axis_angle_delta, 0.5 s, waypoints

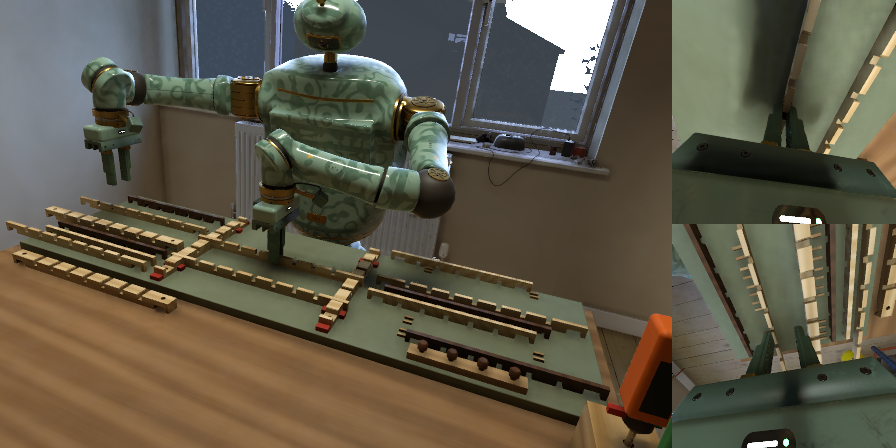R 480 -359 904, 0 0 -100, 100 0 0, 30. L 494 51 818, 0 0 -100, 100 0 0, 7. Base. Camera 1196 416 1231, -87 -30 -39, -36 93 8

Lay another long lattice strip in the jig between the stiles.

right position: 0.0 0.0 0.0; rotation: -0.25 0.73 0.64 0.1
left position: 0.0 0.0 -1.2; rotation: -0.37 -0.93 -0.04 0.4; gripper: 0.0
base: 0.0 0.0 0.0
